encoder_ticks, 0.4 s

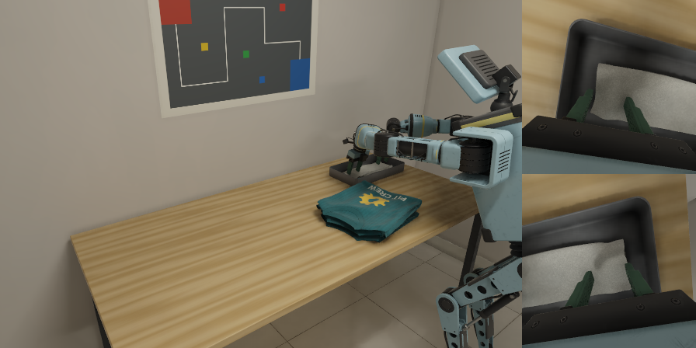R joints 105 11 -83 50 -109 77 40, 693 -123 50, 21 0 -98, 0 -100 0, 56. L joints 110 8 -95 47 81 -72 -140, 694 101 48, 21 0 -98, -1 -100 0, 56. Torso joints 407. Base. Camera -503 1503 779, 76 -52 -39, -57 -82 -2
3247,2177,1104,2616,803,2927,2498,56,3301,2138,967,2577,2974,1230,459,56,407,0,0,2048

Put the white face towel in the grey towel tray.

3286,2219,1113,2710,806,2972,2538,67,3345,2180,982,2671,2965,1188,504,67,407,0,0,2048
